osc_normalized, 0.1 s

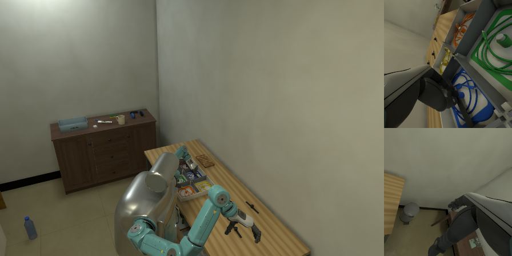R 505 -258 538, 0 0 -100, 100 0 0, 96, tips 15 -12 123, 21 106 124, 4 106 125. L 113 740 47, 29 27 -92, -70 71 -1, 7, tips 16 -31 124, 16 -61 125, 7 -45 63. Base. Camera 453 -1039 1406, -18 87 -46, 97 22 3

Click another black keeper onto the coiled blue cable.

[0.000, 0.000, 0.000, 0.000, 0.000, 0.000, -1.00, 0.000, 0.000, 0.000, 0.000, 0.000, 0.000, 0.000, 0.000, 0.000, 0.001, -0.001, -0.014, 0.000, 0.000, 0.000, 1.00, 0.000, 0.000, 0.000, 0.000, 0.000, 0.000, 0.000, 0.000, 0.000, 0.000, 0.000, 0.000]
